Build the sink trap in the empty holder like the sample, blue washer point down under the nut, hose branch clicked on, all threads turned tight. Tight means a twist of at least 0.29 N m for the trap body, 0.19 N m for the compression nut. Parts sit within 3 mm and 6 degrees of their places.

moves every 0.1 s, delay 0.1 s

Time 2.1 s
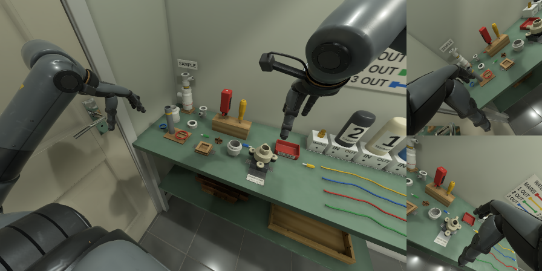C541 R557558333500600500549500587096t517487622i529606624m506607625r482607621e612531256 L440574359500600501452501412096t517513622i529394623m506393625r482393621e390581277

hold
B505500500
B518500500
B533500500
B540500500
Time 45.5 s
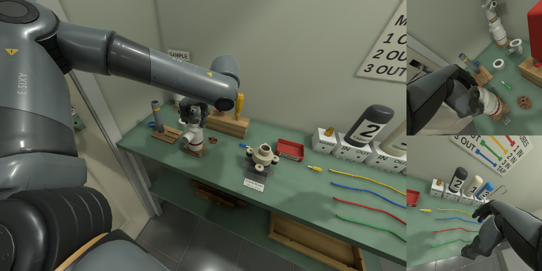C541 R614563294500600500585500552074t517501623i528592625m506592624r487540567e622526197 L495584367500600500585500447040t517483624i526427625m506426625r487460567e434514324

L500500500500513500500t501479496i499509498m500508497r500500498
L500501499499523500500t503465490i499514496m500513495r500500497
L500501500499534500500t503464488i499517495m500515494
L500501500499546499500t503464488i498519495m500518494r500500497
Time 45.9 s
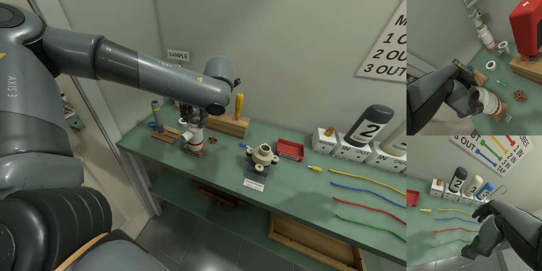C541 R614564294500600500585500552074t517501623i528592625m506592624r487540567e622526197 L495584367499600499563500422036t517480623i526428625m506427624r487460564e426517321

L500501499499554499500r500500497
L500501499499558499500
L500501499499558499500r500500497
L500501499499556499500
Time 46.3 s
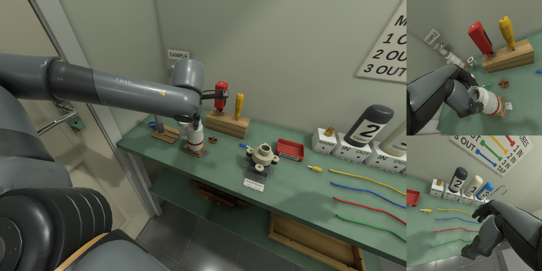C541 R614563294500600500585500552074t517501623i528592625m506592624r487540567e622526197 L496584367499600499486499401036t517480623i526428625m506427624r487460561e408526310

L500502499499553499500
L500502500499550499500r500499497
L500502500499546499500
L499502500498544499500
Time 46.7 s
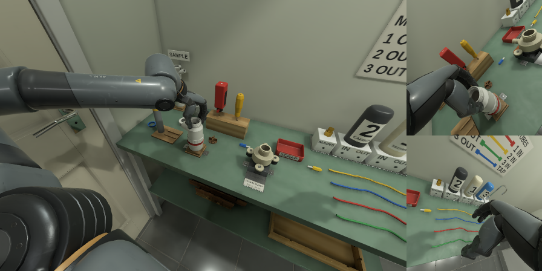C541 R614563294500600500585500552074t517501623i528592625m506592624r487540567e622527197 L496584367499600501423499437036t517480623i526428625m506427624r487459558e402529303

L499502500498543499500
L500502500498543500500r500498499e516486515
L500502500498545500500
L500502500498550500500e529487528
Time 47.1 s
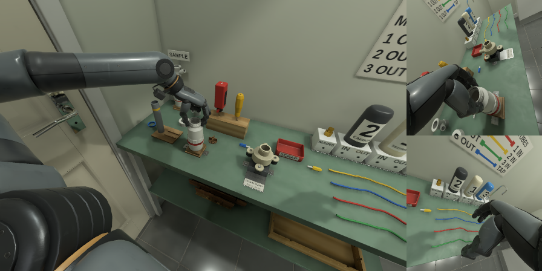C541 R614563294500600500585500552074t517501623i528592625m506592624r487540567e622526197 L495584367499600501400499496036t517480623i526428625m506427624r486457556e408525309

L500502500498555500500
L500502500498558500500
L501501500498559500500e547497533
L501501499498559501500
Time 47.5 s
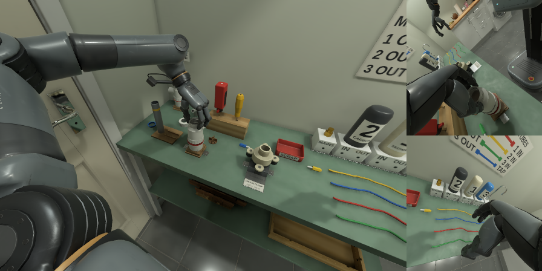C541 R614564294500600500585500552074t517501623i528592625m506592624r487540567e622526197 L495585367500600501429500571036t517480623i526428625m506427624r486457556e424523322

L501501499498559501500e546502525
L501501500498559501500
L500501500499559501500e538499514
L500501500499559501500
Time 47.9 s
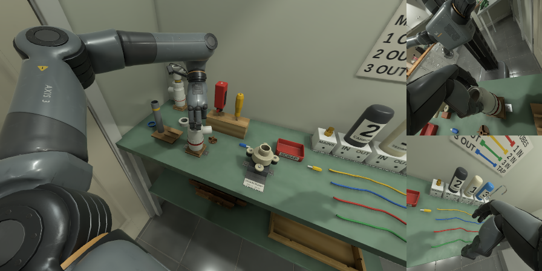C541 R614563294500600500585500552074t517501623i528592625m506592624r487540567e622526197 L495585367501600501508499600036t517480623i526428625m506427624r486457556e440523331

L501501500499556501500e522497505
L501501500499547501500
L500500499499536501500
L500500499499524501500e503498499
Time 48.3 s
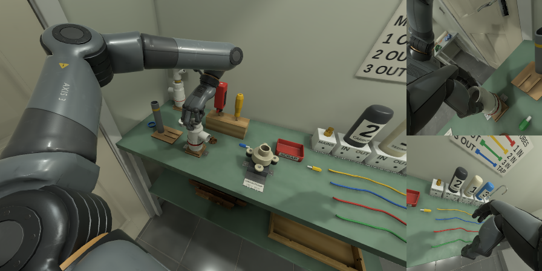C541 R614564294500600500585500552074t517501623i528592625m506592624r487540567e622527197 L495585367500600500570500571036t517480623i526428625m506427624r486457556e446523332

L500500500500515501500
hold
hold
hold
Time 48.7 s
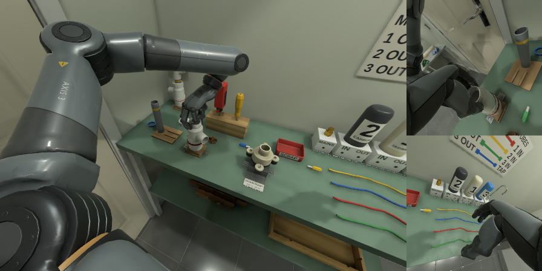C541 R614563294500600500585500552074t517501623i528592625m506592624r487540567e622526197 L495585367500600500579500562036t517480623i526428625m506427624r486457556e446522332

Lt502476493i499512497m500512496
Lt500494499i500503499m500503499
L500500499500499500500t500501500i500499500m500499500
L500500499500496500500t500501500i500499500m500498500
L500500500500486500500t500501500i500498500m500498500
L500501500500475500500t500501500i500498500m500498500e501499500
